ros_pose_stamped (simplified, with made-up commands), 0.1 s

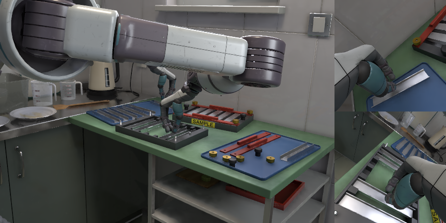R 648 -26 36, -1 -2 -100, -10 99 -2, 6, tips 21 45 153, 29 71 155, 5 71 154. L 947 310 59, -6 1 -100, -99 16 6, 7, tips 21 -44 153, 30 -71 155, 6 -72 155. Base. Camera -315 -945 477, 69 67 -27, 71 -71 2
right_pose: {position: {x: 0.6475, y: -0.0258, z: 0.0364}, orientation: {x: 0.052, y: -0.999, z: 0.009, w: 0.004}}
right_gripper: {position: 0.0062}
right_thumb: {thumb_x: 0.0209, thumb_y: 0.0447, thumb_z: 0.1525}
right_index: {index_x: 0.0293, index_y: 0.0714, index_z: 0.1547}
right_middle: {middle_x: 0.0054, middle_y: 0.0712, middle_z: 0.1545}
left_pose: {position: {x: 0.9474, y: 0.3099, z: 0.0594}, orientation: {x: 0.649, y: -0.760, z: -0.023, w: 0.020}}
left_gripper: {position: 0.0070}
left_thumb: {thumb_x: 0.0214, thumb_y: -0.0442, thumb_z: 0.1534}
left_index: {index_x: 0.0301, index_y: -0.0711, index_z: 0.1547}
left_middle: {middle_x: 0.0056, middle_y: -0.0720, middle_z: 0.1548}
base: {forward: 0.0000, left: 0.0000, turn_left: 0.000}

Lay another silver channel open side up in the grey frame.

right_pose: {position: {x: 0.6507, y: -0.0328, z: 0.0738}, orientation: {x: 0.048, y: -0.999, z: 0.009, w: 0.005}}
right_gripper: {position: 0.0065}
right_thumb: {thumb_x: 0.0210, thumb_y: 0.0454, thumb_z: 0.1529}
right_index: {index_x: 0.0293, index_y: 0.0717, index_z: 0.1547}
right_middle: {middle_x: 0.0054, middle_y: 0.0711, middle_z: 0.1545}
left_pose: {position: {x: 0.9476, y: 0.3098, z: 0.0597}, orientation: {x: 0.649, y: -0.760, z: -0.023, w: 0.020}}
left_thumb: {thumb_x: 0.0218, thumb_y: -0.0435, thumb_z: 0.1530}
left_index: {index_x: 0.0301, index_y: -0.0712, index_z: 0.1547}
